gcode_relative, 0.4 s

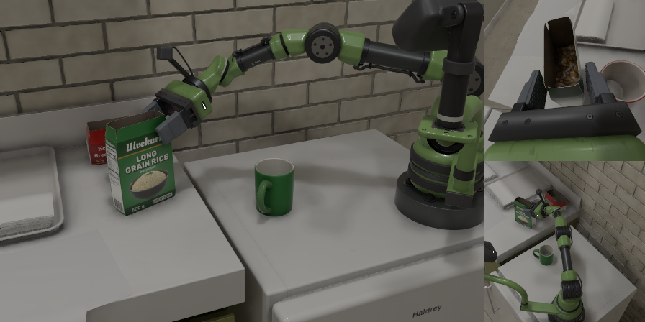R 501 257 146, 38 83 -41, 91 -41 0, 59. Camera -15 1004 518, 37 -81 -44, -91 -41 -1

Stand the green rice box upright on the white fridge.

G91 G1 X1.8 Y4.9 Z-2.0
